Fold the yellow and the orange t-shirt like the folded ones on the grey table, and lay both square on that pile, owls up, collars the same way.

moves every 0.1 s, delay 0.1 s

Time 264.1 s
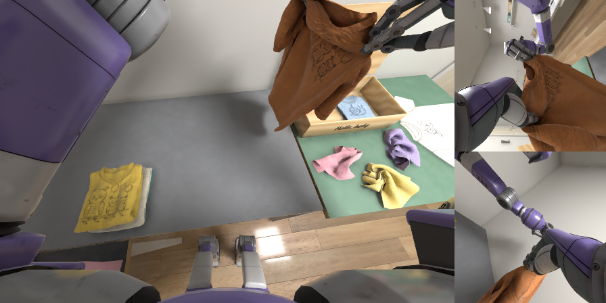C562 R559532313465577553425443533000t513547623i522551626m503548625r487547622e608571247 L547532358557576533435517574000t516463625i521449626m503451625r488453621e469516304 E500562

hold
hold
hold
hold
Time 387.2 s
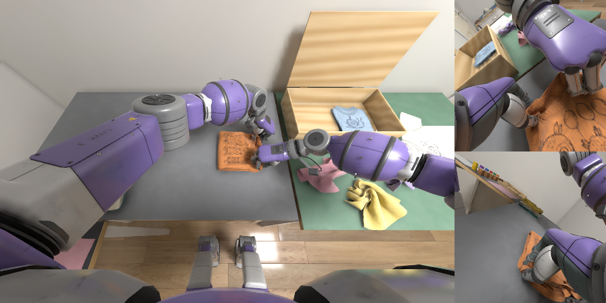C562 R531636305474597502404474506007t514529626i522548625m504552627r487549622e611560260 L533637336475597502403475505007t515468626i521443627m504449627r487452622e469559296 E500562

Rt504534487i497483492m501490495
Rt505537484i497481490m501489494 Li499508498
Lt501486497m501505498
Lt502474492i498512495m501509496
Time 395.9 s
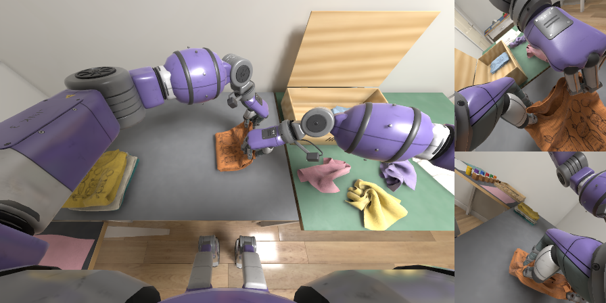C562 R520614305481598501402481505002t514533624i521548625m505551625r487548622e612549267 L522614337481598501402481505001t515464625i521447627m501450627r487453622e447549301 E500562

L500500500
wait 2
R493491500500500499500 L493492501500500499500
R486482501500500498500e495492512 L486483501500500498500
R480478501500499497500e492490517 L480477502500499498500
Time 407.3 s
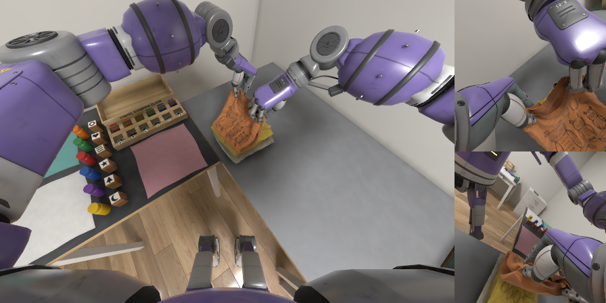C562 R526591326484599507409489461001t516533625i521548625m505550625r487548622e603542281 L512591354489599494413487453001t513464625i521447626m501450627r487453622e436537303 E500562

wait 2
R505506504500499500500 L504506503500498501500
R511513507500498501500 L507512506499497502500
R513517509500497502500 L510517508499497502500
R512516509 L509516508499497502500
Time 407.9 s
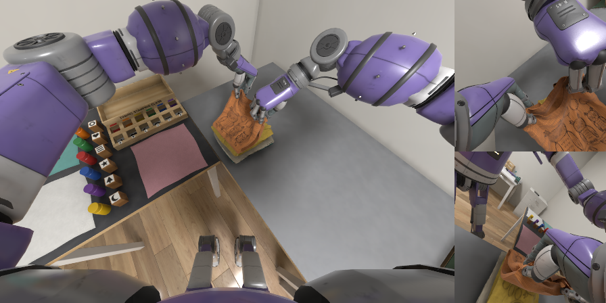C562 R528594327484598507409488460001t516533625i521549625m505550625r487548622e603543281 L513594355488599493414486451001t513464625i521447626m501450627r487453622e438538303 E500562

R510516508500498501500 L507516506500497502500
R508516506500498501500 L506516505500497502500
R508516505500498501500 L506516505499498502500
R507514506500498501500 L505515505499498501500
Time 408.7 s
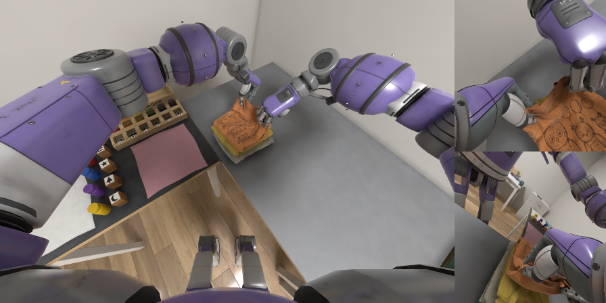C562 R535607333480598506412485454001t517533625i521549625m505550625r487548622e599550282 L518607359483598489418480446001t513464625i521447626m501450627r487453622e452544303 E500562

R505514503499499501500e495504503 L504514503
R504514503e496503503 L503514502499499502500
R503514502e495504502 L502514502499499502500
R502513501500499501500e495506501 L501513501
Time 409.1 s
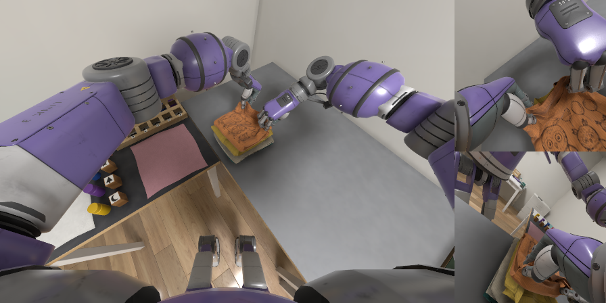C562 R537612334479598504413483454001t517533625i521549625m505550625r487548622e597551283 L519612360481597488419478446001t513464625i521447626m501450627r487453622e457546303 E500562

R501508501 L501508501500499501500
R500505500500500500500 L500505500
R500500500
hold
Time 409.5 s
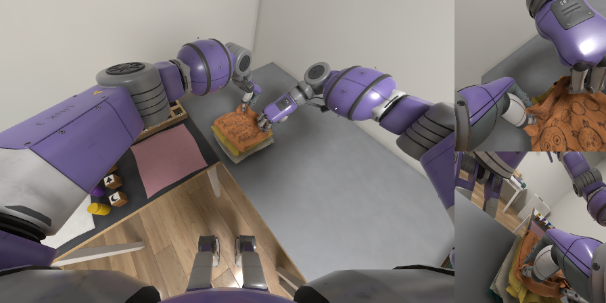C562 R537616334478598504414483453001t517533625i521549625m505550625r487548621e595553283 L520616360480597487420476445001t513464625i521447626m501450627r487453622e460547302 E500562

hold
R500500500
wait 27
R501500501t502533486 L501500501500500499500
R502499501500500499500t501524490i498488494m499497497r500505501 L501499501501500498500t505474489i499514494m503507495r499494501
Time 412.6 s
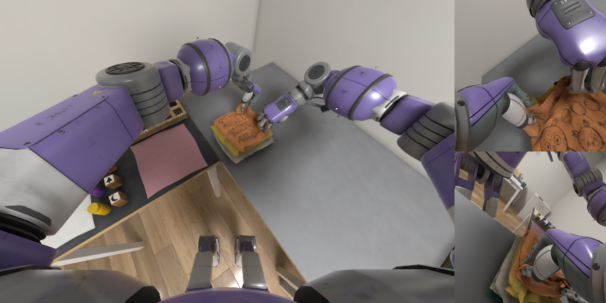C562 R537616334478598504413483453001t517533625i521549625m505550625r487548621e596553283 L520616360480597487420476445001t513464625i521447626m501450627r487453622e460547302 E500562

R502499501501500498500t499503498i500511502m499511500r499518502 L502499501501500497500t503498498i500494500m502489499r499484502
R502499501501500498500t499483500i501523501m499523500r499525501 L501499502502500497500t502519500i499478500m501477499r499471500
R502499502501500498500t500478501i502525500m500526500r501522499 L502499501502500498500t501524500i499475499m501478499r501475499
R502498502501500498500i501517499 L502499501502500498500t501522500i499481499m501486499
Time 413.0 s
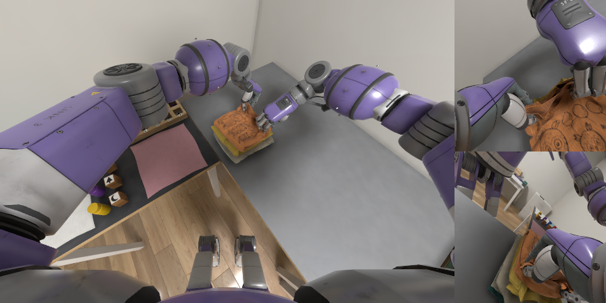C562 R538616334480598505413485453014t515532624i520560627m504562625r486564623e596552283 L520616361483598488419480445013t515467624i522439627m503438626r486436624e459548302 E500562

R501498501501500498500t500492500i501510499r501508499 L502499501501500497500t500509500m501491499r501493499
R502499501501500498500 L502499502501500497500t500502500
R502499502501500498500 L502498502502500498500t500499500m500497500
R502499502501500498500 L502499501502500498500
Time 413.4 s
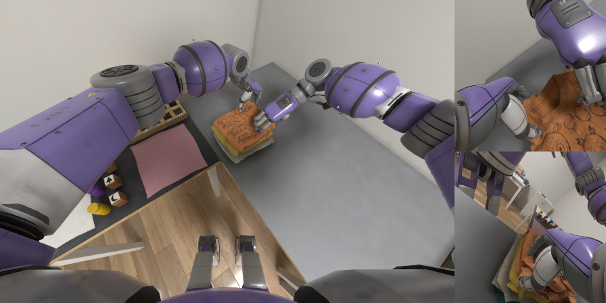C562 R539615335483598506413488453050t515514625i521579625m504580625r487579622e596551284 L521615361487599490419484444051t515487625i521421626m504421625r487420622e457548302 E500562

R502499501501500498500t500501500 L502499501502500497500
R502499501501500498500 L502499501502500497500
R502499501501500498500 L501499501502500498500
R501499501501500498500 L502499501501500498500
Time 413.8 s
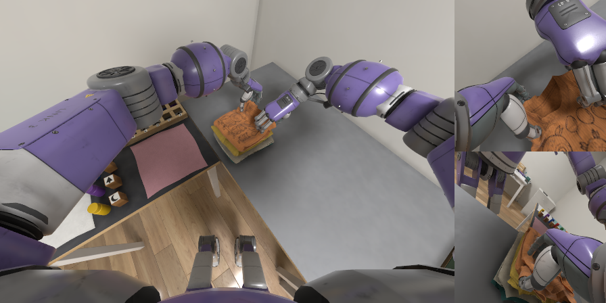C562 R540615336486599508412491453050t515514625i521579625m504580625r487580622e597550284 L522615362490599493418488444051t515486624i521420626m504420625r487420622e455549302 E500562

R502499501501500498500 L502499501501500497500e497498501
R502499502501500498500 L502499501502500497500
R502499502501500498500 L501499502502500498500
R501499501501500498500 L502499501501500498500
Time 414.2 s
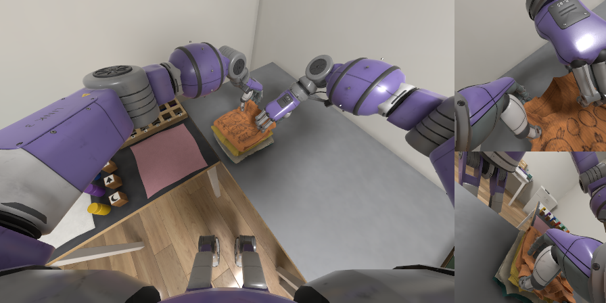C562 R541614336489599509412495452050t515514625i521579625m504580625r487580622e597550284 L523614363494600496418492444051t515486624i521420626m504420625r487420622e454549302 E500562

L502499501501500498500
hold
hold
hold
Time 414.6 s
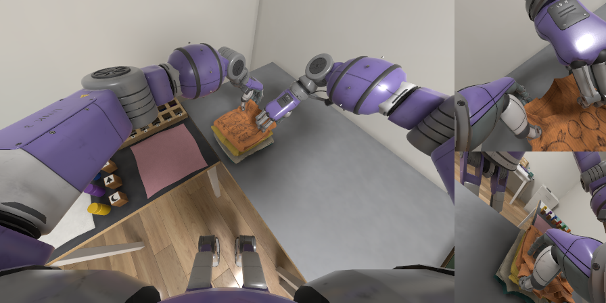C562 R541614337491599510412497452050t515515625i521579625m504580625r487580622e597549284 L524614363496600497418495444051t515486624i521420626m504420625r487420622e453549302 E500562

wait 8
R503498502501500500500t500497500i500503500m500502500r500503500 L502499501t500503500i500498500m500498500r500498500
R505496504501500499500t500492500i500507500m500507500r500508500 L504498503501500499500t500507500i500493500m500493500r500493500
R507495505501500498500r500507500 L506496504
R507494504501500498500i500504500 L506495504501500498500
R507492504 L506493504
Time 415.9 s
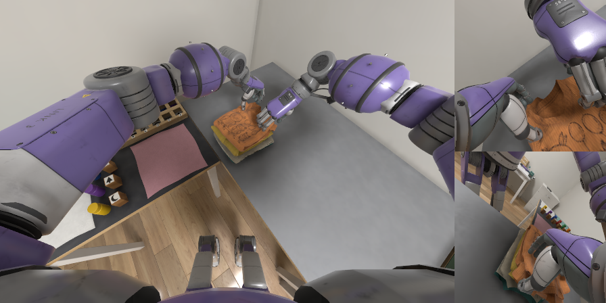C562 R543613338492599511412498452062t515508625i521585625m504586625r487586622e597548284 L525613364497600498418496444062t515491624i521415626m504414625r487414622e455549302 E500562

R507489504501501499500 L505491504501500499500
R506486503500502499500 L505489504501500499500
R506484501 L504488505501500499500
R506484500499502500500 L503486504501501499500
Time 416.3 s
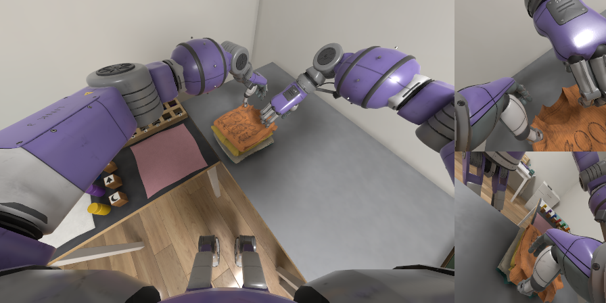C562 R546609340494599513411500454065t515507625i521587625m504587625r487587622e599546284 L527610366499600499418498443064t515493624i521414626m504413625r487413622e456548302 E500562

R506484499500504500500 L502485504
R506485498500506500500 L501486503500499499500
R506485497499507500500e510490493 L500485503500497500500
R507486496498507500500e511489493 L498485503500497500500
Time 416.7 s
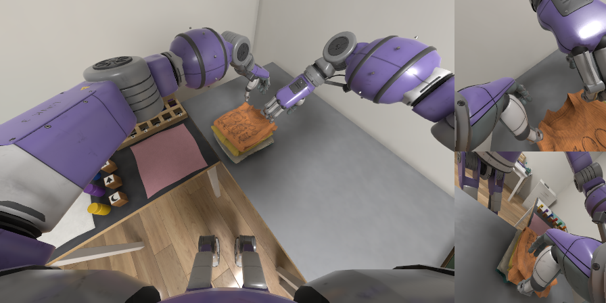C562 R548602339494599513409500458065t515507625i521587625m504587625r487587622e602543282 L528604367500600500417500444064t515493624i521414626m504413625r487413622e457545303 E500562

R507486494498507500500 L497485503500497500500
R508488492499507499500 L495488503500497500500
R509486493499507499500 L495485505500496500500
R509488492499506500500 L495487504500496500500
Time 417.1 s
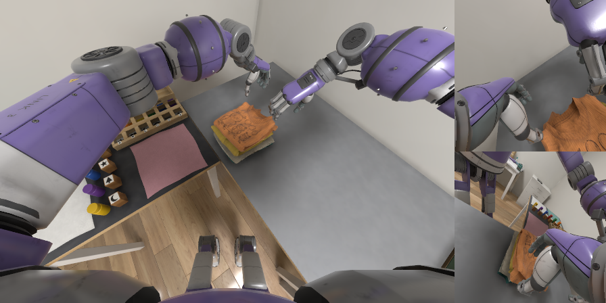C562 R551596337496599511405500468065t515507625i521587625m504587625r487587622e607539278 L527598369500600500420500440064t515493624i521414626m504413625r487413622e455542304 E500562

R508489491499506500500 L495487504500497500500
R508490490499506500500 L494488504500497500500
R508491490499506500500 L493489503500497500500
R507492491499505500500 L493490503500498500500
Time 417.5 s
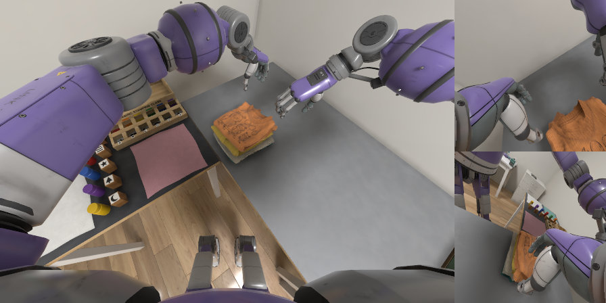C562 R555591333498599510403500476065t515507625i521587625m504587625r487587622e611537273 L525592370500600500423500436064t515493624i521414626m504413625r487413622e453539304 E500562

R506493492499504500500 L494491503500498500500e495492501
R505495493499504500500 L494493502500498500500e496492501
R505496493499503500500 L495494502
L497497501
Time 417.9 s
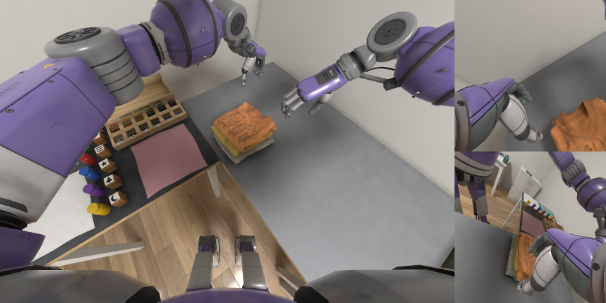C562 R557588330498600509401500483065t515507625i521587625m504587625r487587622e615535268 L522589372500600500425500434064t515493624i521414626m504413625r487413622e450536305 E500562

hold
R500500500
hold
L499500500
L496503500
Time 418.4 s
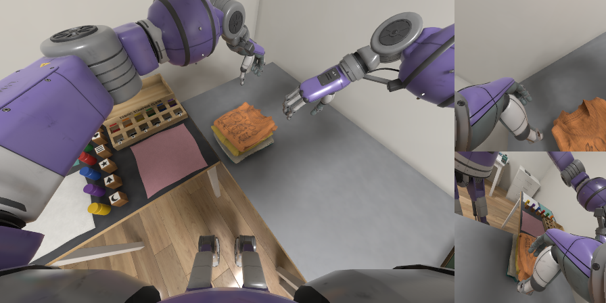C562 R558588329498600509401500484065t515507625i521587625m504587625r487587622e615535267 L522588372500600500425500433064t515493624i521414626m504413625r487413622e450536305 E500562

L492507501500501500500
L489511501500502500500
L487513502500502500500
L486516502500503500500
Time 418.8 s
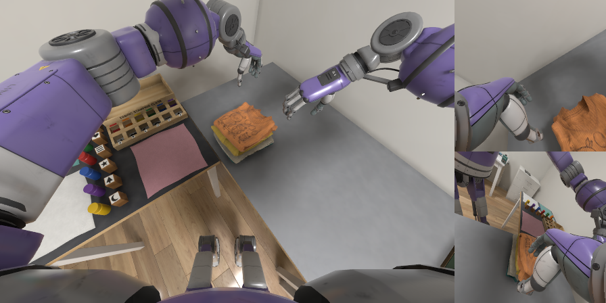C562 R558588329498600509401500484065t515507625i521587625m504587625r487587622e615535267 L519591372500600500425500434064t515493624i521414626m504413625r487413622e448538305 E500562

L485517501500503500500
L485520500500503500500
L485520499500503500500
L487522497500503500500
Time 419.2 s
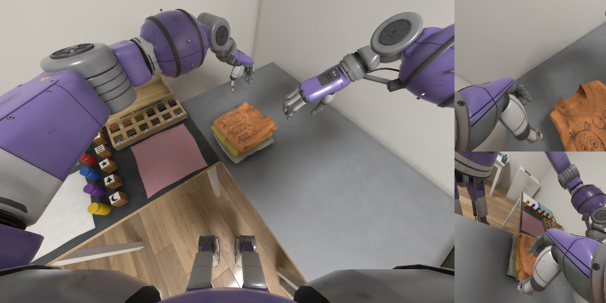C562 R558588329498600509401500484065t515507625i521587625m504587625r487587622e615535267 L513597373500600500422500437064t515493624i521414626m504413625r487413622e445542303 E500562

L489522496500503500500
L490524494500503500500
L490524494500503500500
L492524495500503500500
